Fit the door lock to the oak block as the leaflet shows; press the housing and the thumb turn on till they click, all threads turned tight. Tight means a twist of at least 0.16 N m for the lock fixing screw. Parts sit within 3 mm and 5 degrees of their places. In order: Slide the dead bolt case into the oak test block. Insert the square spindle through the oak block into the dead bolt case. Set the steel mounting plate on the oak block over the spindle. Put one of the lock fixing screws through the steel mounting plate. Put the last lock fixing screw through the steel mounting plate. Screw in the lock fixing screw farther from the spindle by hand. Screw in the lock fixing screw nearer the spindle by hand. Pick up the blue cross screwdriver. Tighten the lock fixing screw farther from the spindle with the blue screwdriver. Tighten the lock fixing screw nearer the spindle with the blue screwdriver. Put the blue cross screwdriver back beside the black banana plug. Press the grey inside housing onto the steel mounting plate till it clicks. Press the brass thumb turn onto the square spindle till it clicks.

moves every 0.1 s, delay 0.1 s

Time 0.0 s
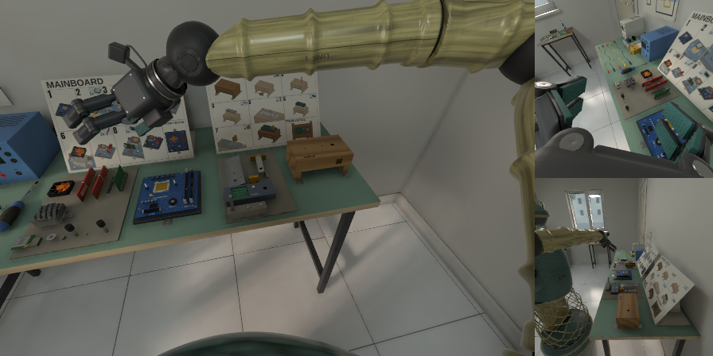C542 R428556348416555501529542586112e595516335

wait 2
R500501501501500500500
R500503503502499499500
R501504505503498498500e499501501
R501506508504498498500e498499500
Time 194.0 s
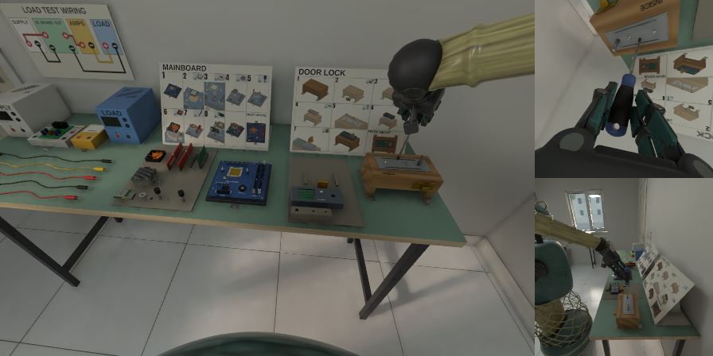C542 R598567385551562559423503563032e643486268

R514499494500466501500
R515500495500466501500
R516500497500468501500
R513499498500472500500
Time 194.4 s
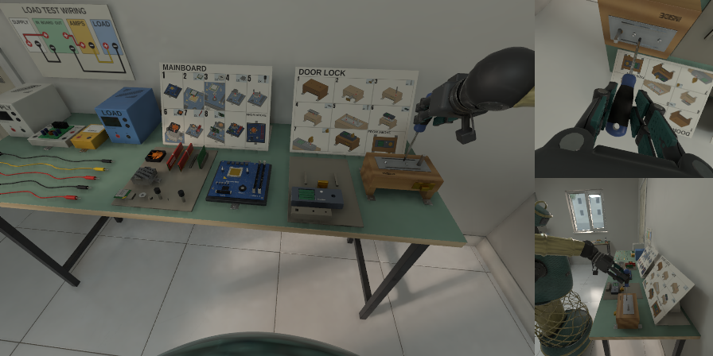C542 R604567383516562576402503518032e664503245

R511498499500476500500
R510499499500477501500e522540482
R510499500500477501500e524550489
R511500500501479501500e522553495
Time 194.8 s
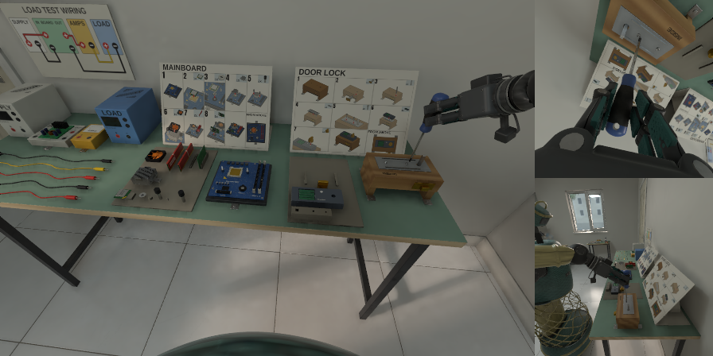C542 R609567382486563577402503480032e675519233

R507500500501485500500e516544499
R502499500501492500500e510530501
R500499500e505518502
Re503509500
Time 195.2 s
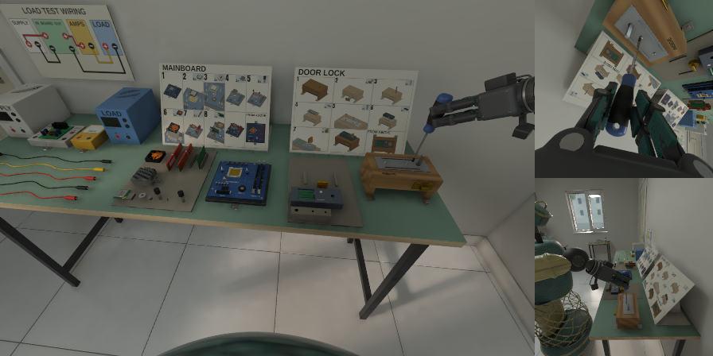C542 R612567382469562572409502458032e682537233

R499499500
hold
hold
R499500500
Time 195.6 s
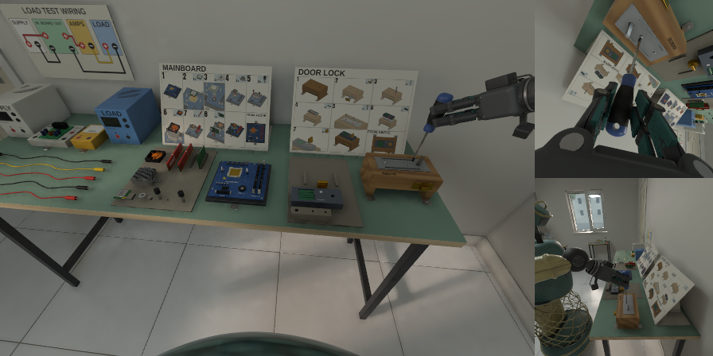C542 R612567382468562572409502458032e683539233

hold
hold
R498502501
R497503502
R497505503
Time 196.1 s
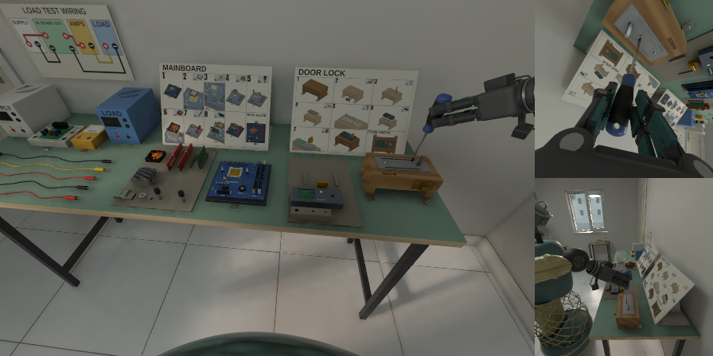C542 R612568382468562572409502458032e683539233

R497505503
R497504503
R497503503
R497503503
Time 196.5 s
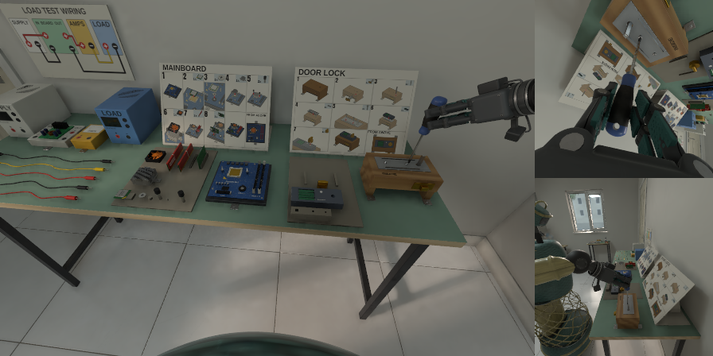C542 R611570384468562572409502458032e682538235

R498503502
R499502501
R499501500
R499502500
hold
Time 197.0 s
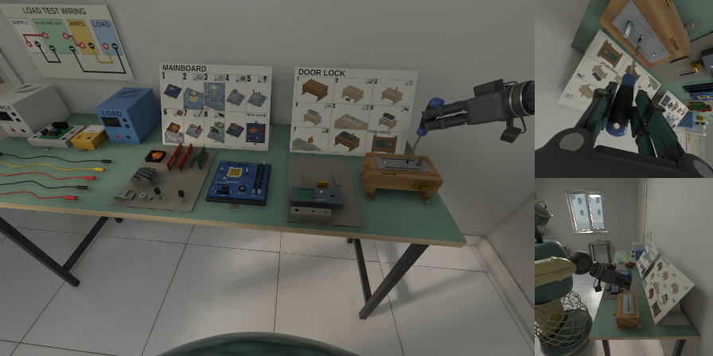C542 R610571385469562572409503458032e682538236

R499503500
R499504500
hold
hold
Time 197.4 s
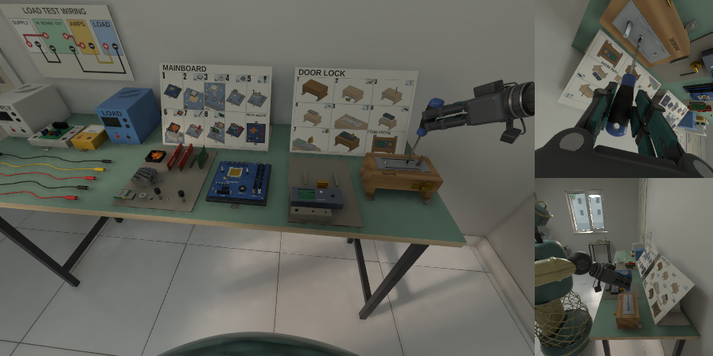C542 R611571385469561572409503458032e682538236

hold
R499503501499504501500
R498503501499509501500
R496503500499515500500
R495503500498521500500
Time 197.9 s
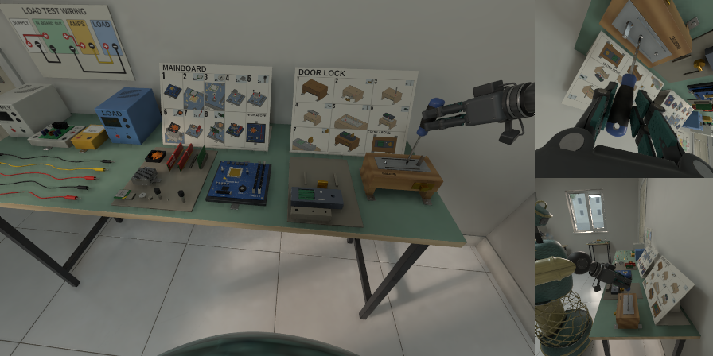C542 R610571385473561574407503464032e682537236

R495503500498525500500
R496503499499526501500
R496503499499523501500
R497503500499519501500
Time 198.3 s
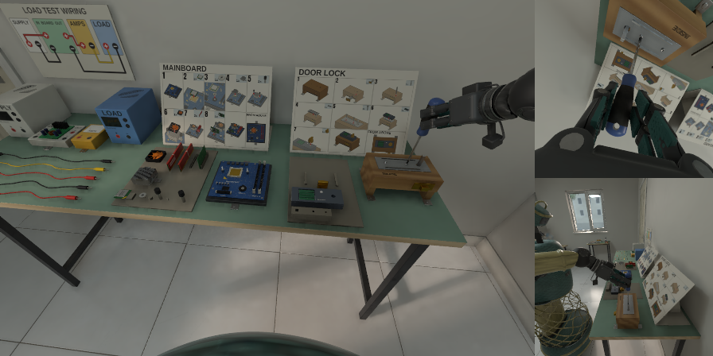C542 R609571384500561579400503497032e677526240

R497503501499514501500
R498503501499509501500
R499503501
hold
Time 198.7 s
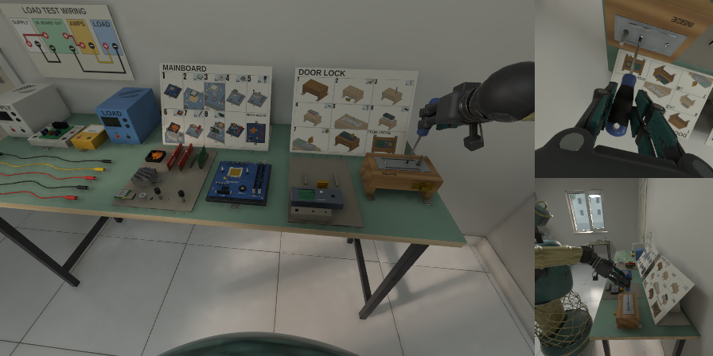C542 R608571384517561578402503519032e672517247

hold
R499503501499504501500
R498502502499509501500
R497502502499516501500
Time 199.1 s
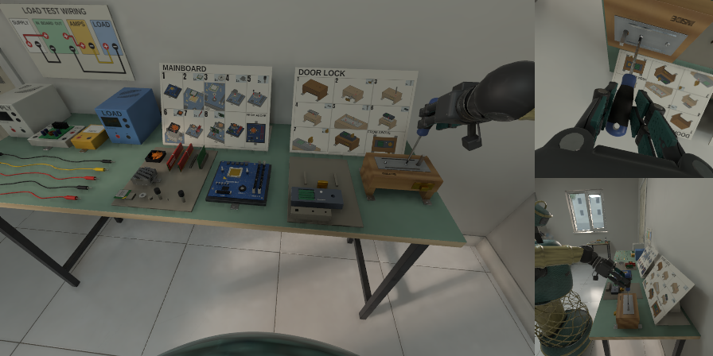C542 R608571384518561577402502521032e671516248

R496503502499521501500
R496503502500525501500e470471537
R496502502500526501500e467472539
R496502502500524500500e468476536
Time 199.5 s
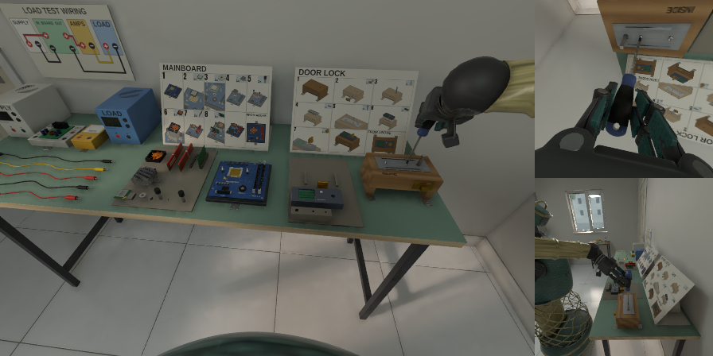C542 R607571385539562568412502548032e662505259

R497502502500519500500e473482530
R498502502500514501500
R499502502500509501500
hold
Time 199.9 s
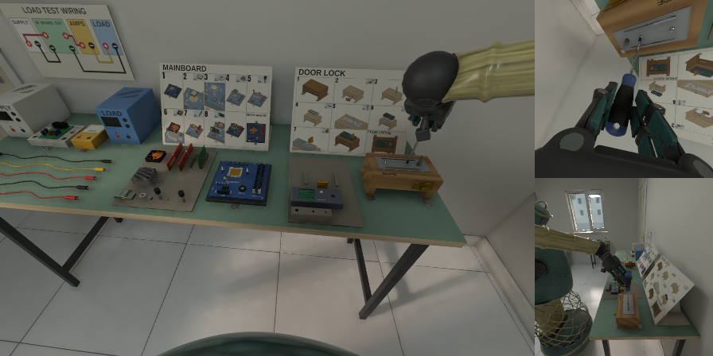C542 R606571386557561555429503570032e651497271

R499502500500502501500
hold
hold
R500502501500503501500
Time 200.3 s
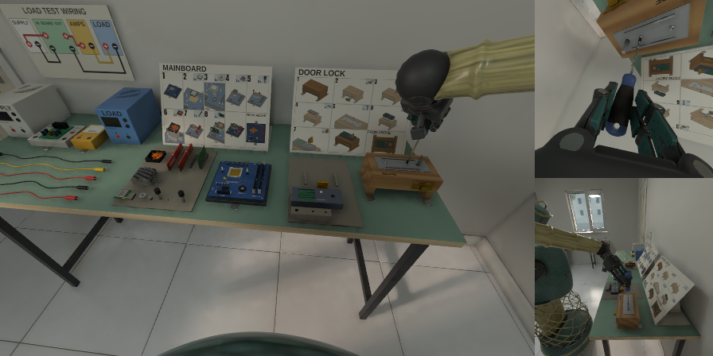C542 R605571386559561553432503573032e649496273

R500502501500507501500
R499502502500511501500
R499502502500514501500
R499502502500517501500
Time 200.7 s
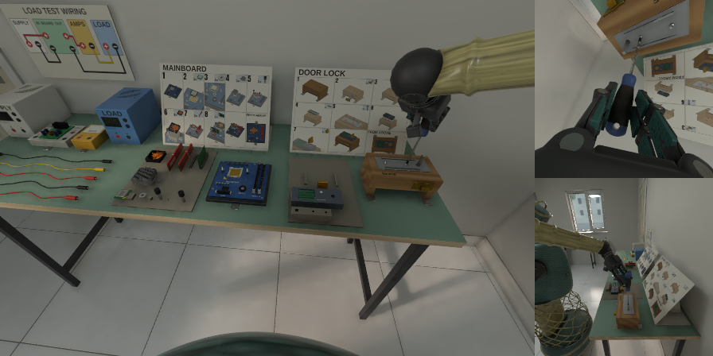C542 R605571386563562548438503578032e646494276

R499502502500518500500
R498503503500516500500
R499503502500513500500
R500503501501509501500
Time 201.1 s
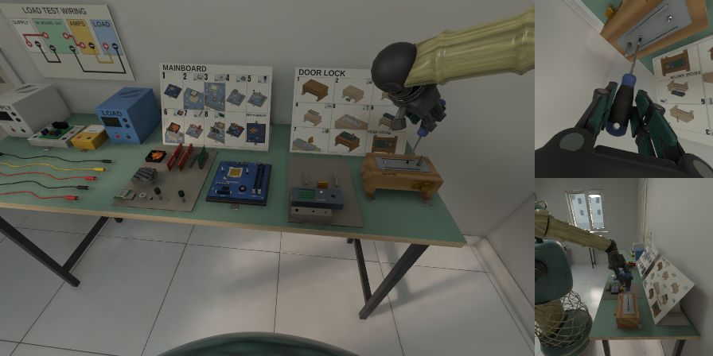C542 R605571387572562532457503590032e637491285

R500502501501506501500
R500502501500504501500
hold
hold
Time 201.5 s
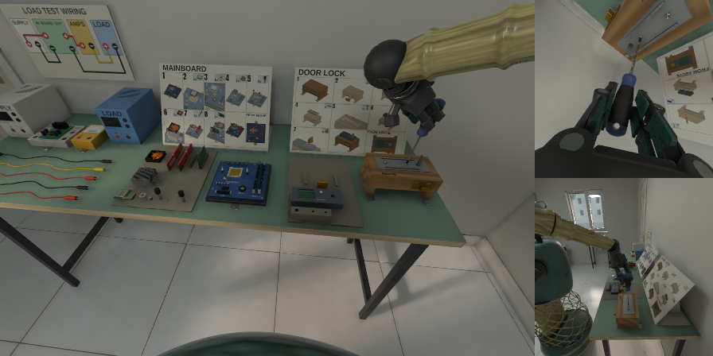C542 R604571387574562526465503594032e634490288

hold
hold
hold
R500501500501500500500
R500500500501498500500
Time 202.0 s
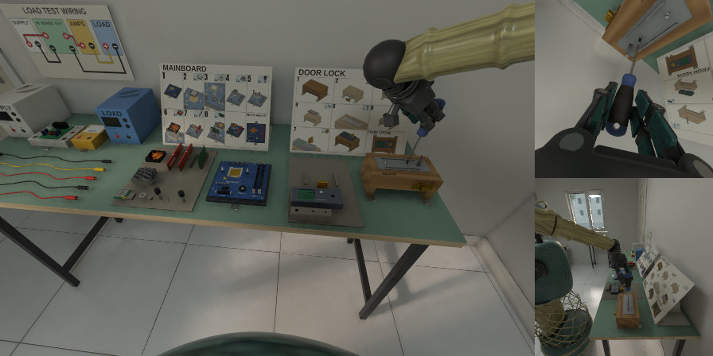C542 R604571387574562526465503594032e634490288

R499497500
R497493501502499501500
R489489506506501502500e499500501
R480487511512505505500
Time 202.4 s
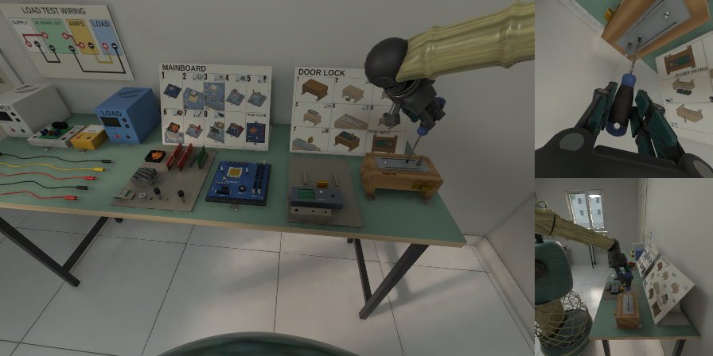C542 R604569388573562529463501593032e634490287

R469492519518511508500
R460494525523515510500
R451495527525516513500
R448496527526516514500
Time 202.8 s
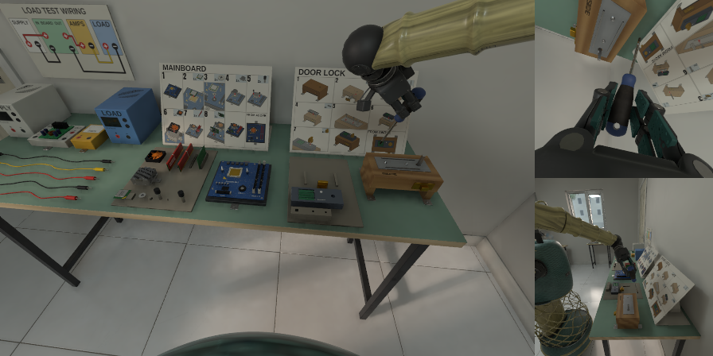C542 R589566396571562533482470594032e628490294

R446498525527517516500e471505529
R443500524526517517500e471507529
R441502522524517518500
R440502519524517519500
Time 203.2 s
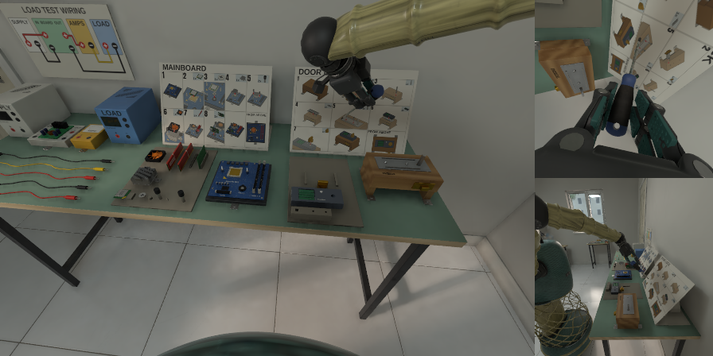C542 R566565407565564540516436576032e615491306

R440503516523517519500
R441504515521517520500
R441506513520517520500
R440507510519517521500e471512522
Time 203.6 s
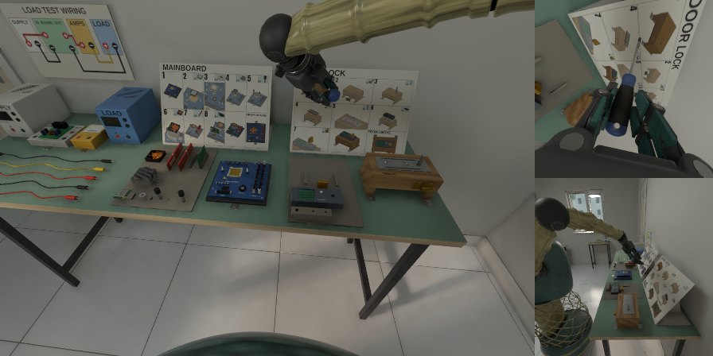C542 R540567415557568546552427543032e600494317

R440507507518517521500
R441507506516518522500
R441507504515518522500
R441508501514518522500
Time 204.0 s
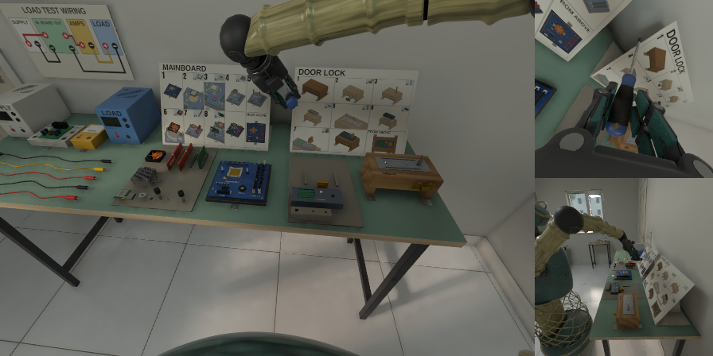C542 R515570418548573549581441508032e587498326

R441508499513519523500
R441509497511520523500
R442509496509520523500
R445508495508519522500
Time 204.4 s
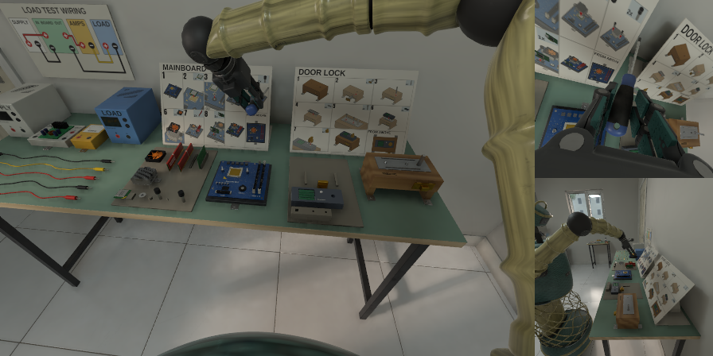C542 R489574417538578550592472474032e573503332

R455506494507516518500
R466505494505512514500
R481503497503507508500
R491501499501503504500
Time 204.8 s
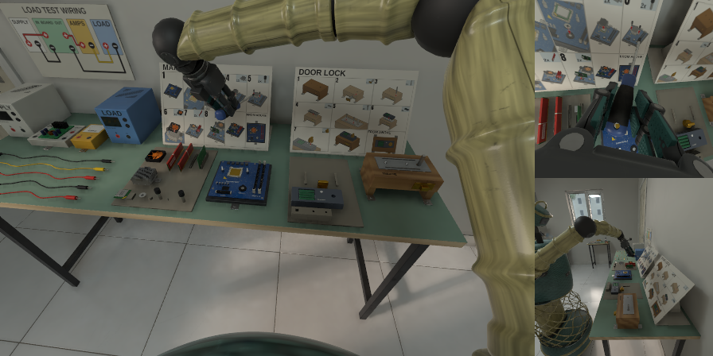C542 R471576415529582549588498452032e562507336

hold
hold
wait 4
R501499499
hold
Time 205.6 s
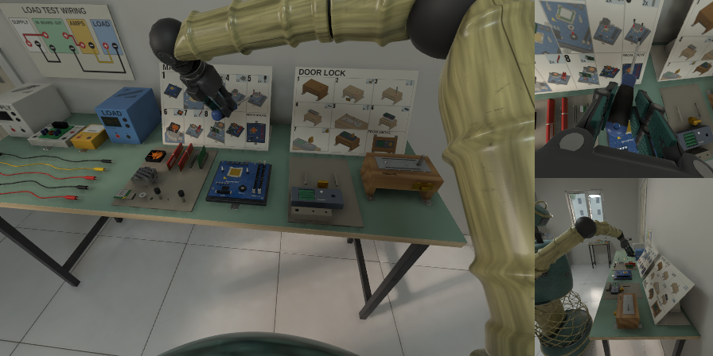C542 R470576415528582549587500451032e561508336

R501500500
hold
R499500500
B500500508
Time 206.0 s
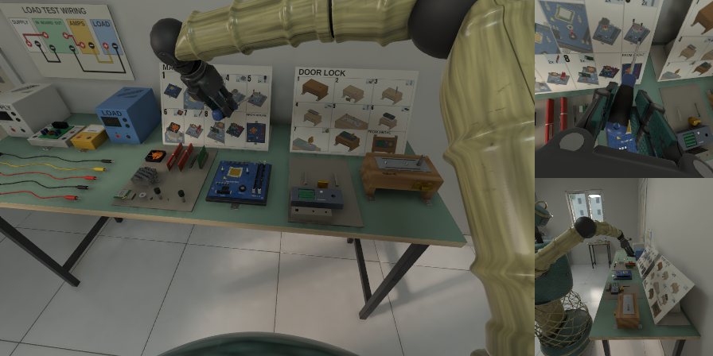C542 R471577415528582549587500451032e561508336

B500500523
R498500499 B500500539
R497500499 B500500553
B500500563
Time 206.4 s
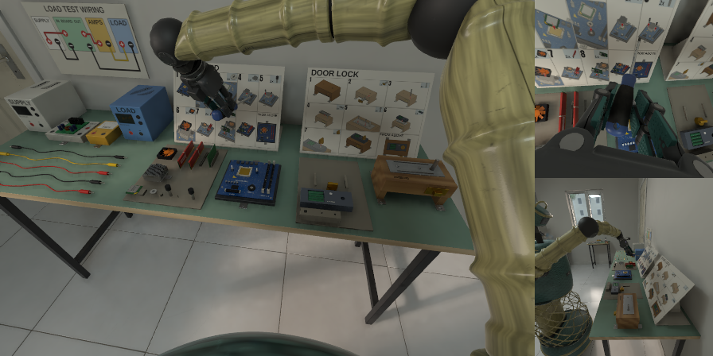C542 R470577415527583549587500451032e561508336

R498499500 B500500569
B500500571
B500500567
B500500560
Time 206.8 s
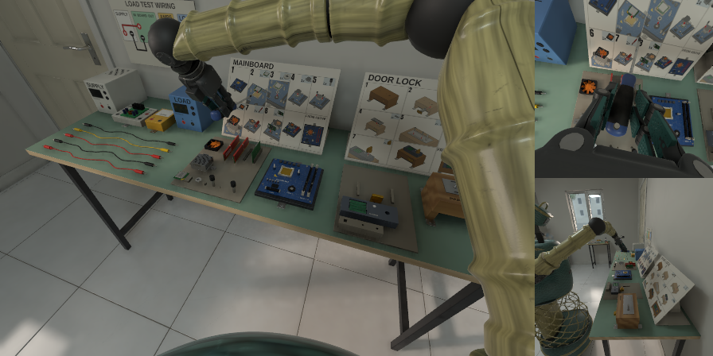C542 R470577415528582549587500451032e560508336

B500500548
R502499499 B500500534
R502500500 B500500517
R503499500e504503502
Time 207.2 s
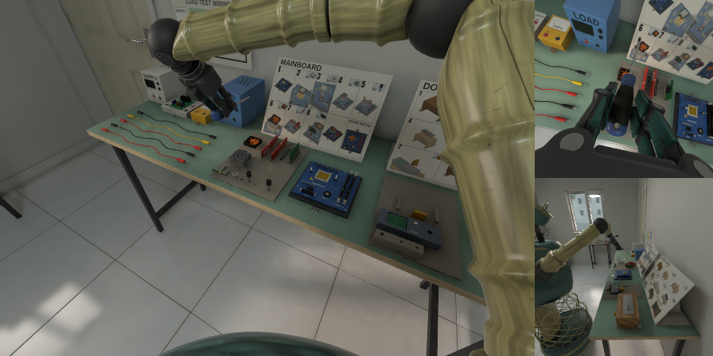C542 R470577415528582549587499451032e561508336

hold
R501500500
hold
hold
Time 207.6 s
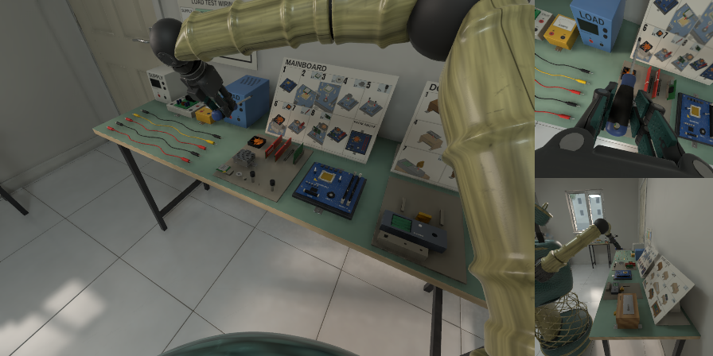C542 R470577415528582549587500451032e561509337

hold
R499501501
R498503503
R495510508
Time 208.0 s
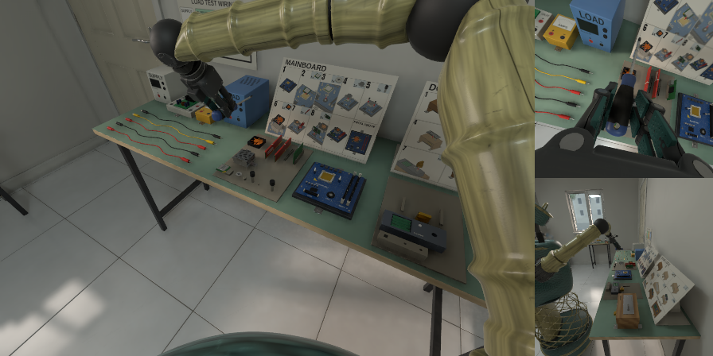C542 R470577416528582549587500451032e561509337

R492518514
R487527521500500500500
R483534526
R482536528
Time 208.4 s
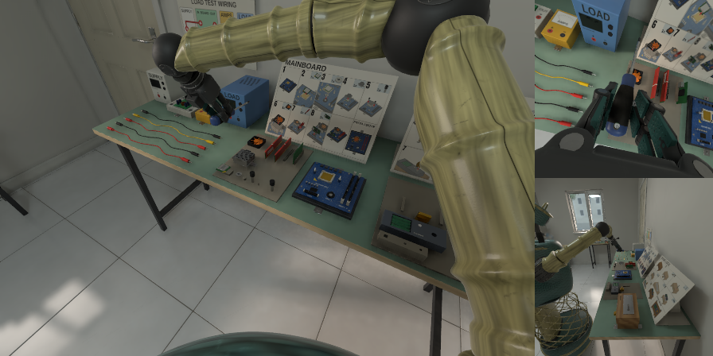C542 R466586423528583549587499451032e556514340

R483535527
R485529522
R489522517502499500500
R493512510
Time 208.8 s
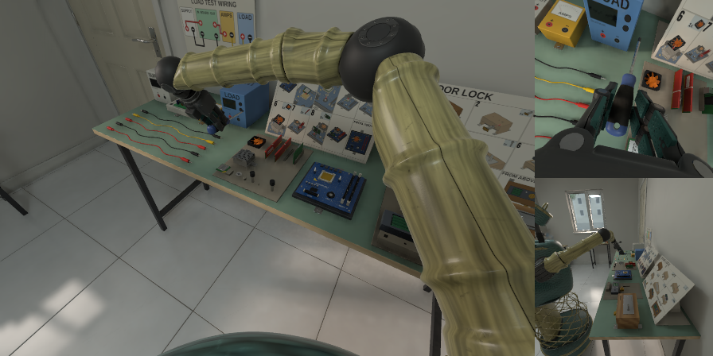C542 R459600434528583549587499451032e545526345

R496505504
R499501501
R500500500
hold
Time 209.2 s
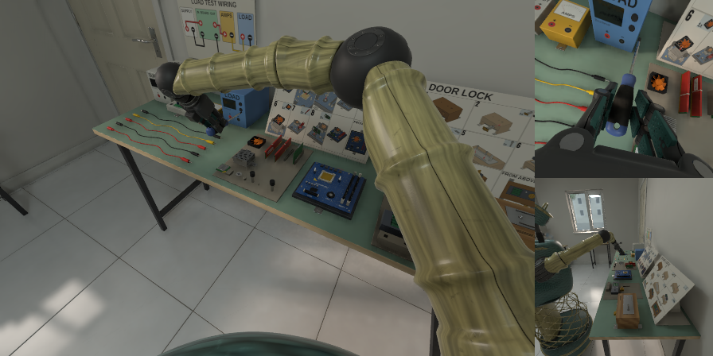C542 R458603436528582550588500452032e542530346

hold
R501499500
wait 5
R499499499
R498499499
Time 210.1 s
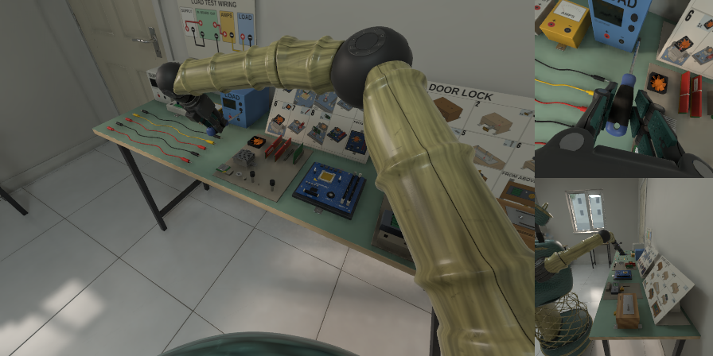C542 R458603436528582550588500452032e542530346

hold
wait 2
R500501500
R500504500
R501511501
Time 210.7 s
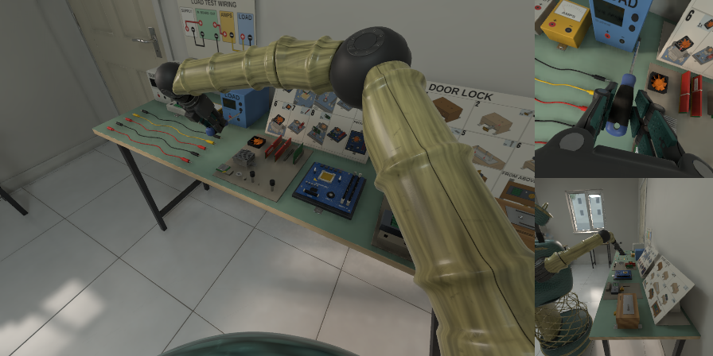C542 R458603436528582550588500452032e542530346

R502518502
R502524503
R502526503
R502526503501500501500
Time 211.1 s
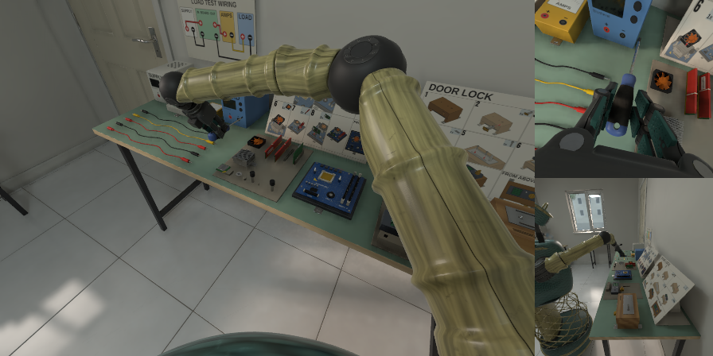C542 R458610436528582550587500452032e542533347

R502525502
R501522502
R500517501
R500511500
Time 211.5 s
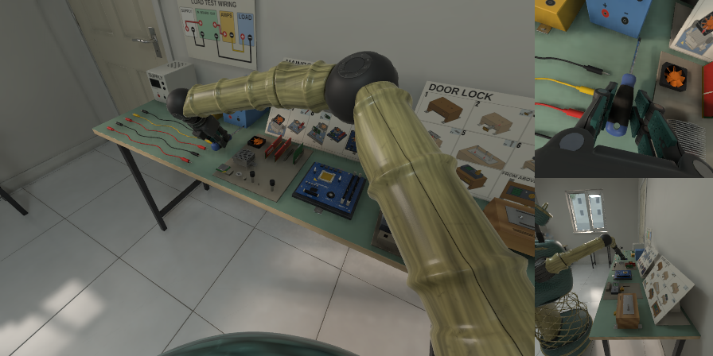C542 R459621438527582551587501452032e542539349

R500507500
R500503500
R500501500
hold
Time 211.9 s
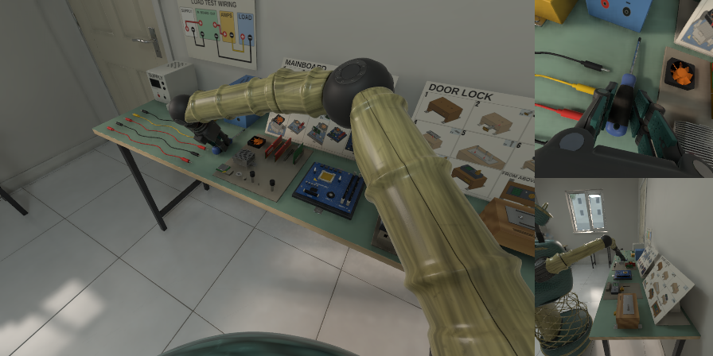C542 R459624438527582550587501452032e541541349

hold
R500501500
R500502500
R500503500
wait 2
R500504500499500500510
hold
R500503500
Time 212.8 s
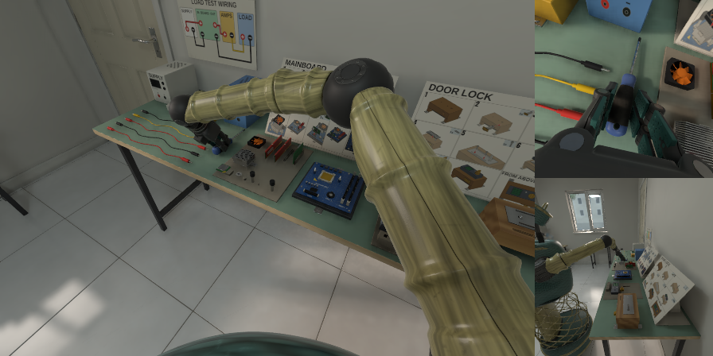C542 R459625438527582550587501452033e541541350

hold
hold
hold
hold
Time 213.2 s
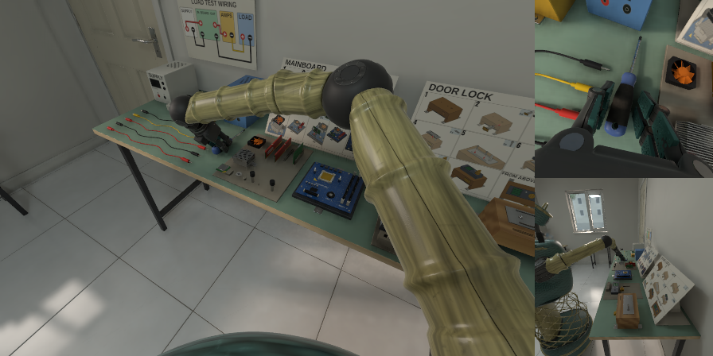C542 R459625438527582550587500452042e541542350

R500499500
R500496500
R500488500
R500479499
R500466499
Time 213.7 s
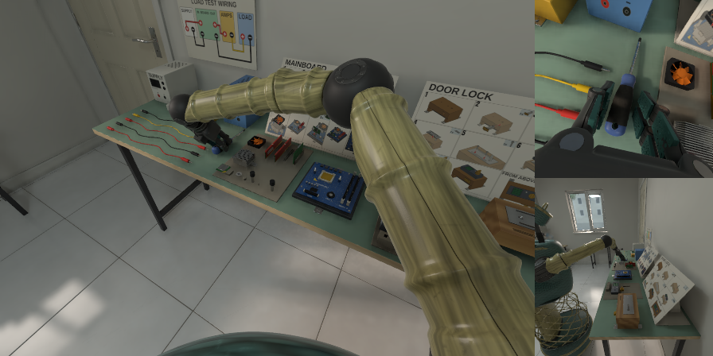C542 R459623438527582550588500452042e541541349

R500455500
R500446501
R501443500500501500500
R502442498499502500500
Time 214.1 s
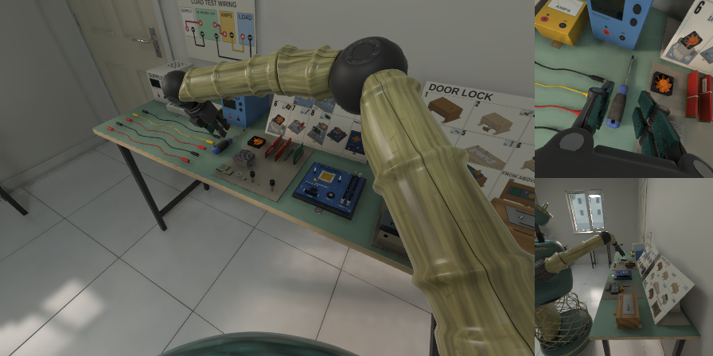C542 R459605438527582550588501452042e543532347

R504447496498504501528
R512464490497508502500
R521481482495513503500
R531497473493516505500
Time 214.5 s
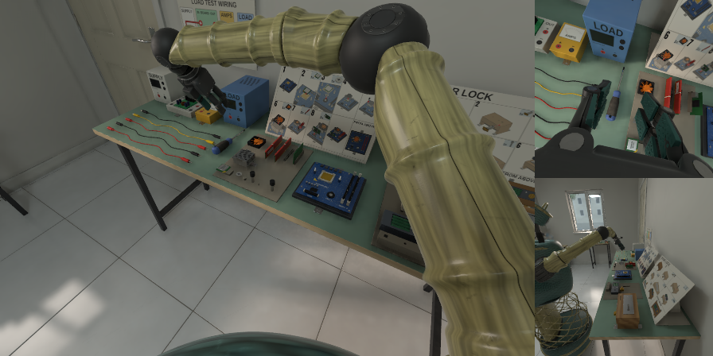C542 R462584436529584546584501446063e545522343

R538508466492518506500
R543514462492518506500
R544516461493518506500
R545516460494518507500
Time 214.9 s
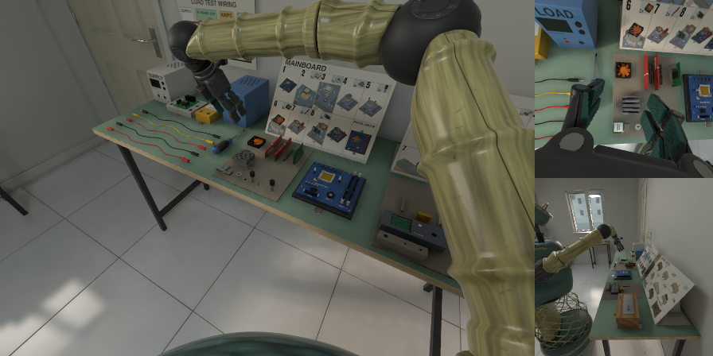C542 R477585422531590530568501427070e560518342

R545516460494517507500
R547517460494517507500
R546517460494517508500e559507489
R545517460495517508500e560510487
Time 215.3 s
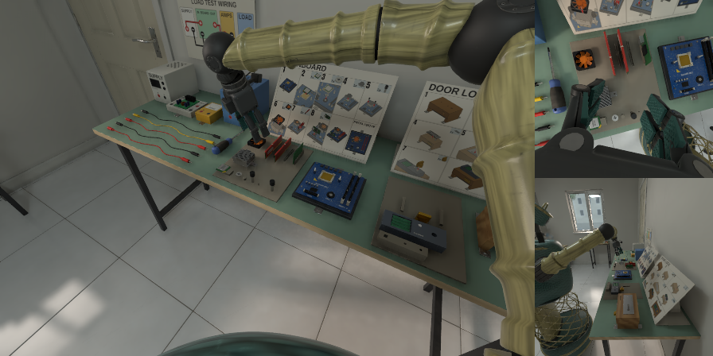C542 R496592405527595517548502412070e584517339

R545517460495517508500
R544517460495517508500
R544516461496518509500
R543516462497519509500
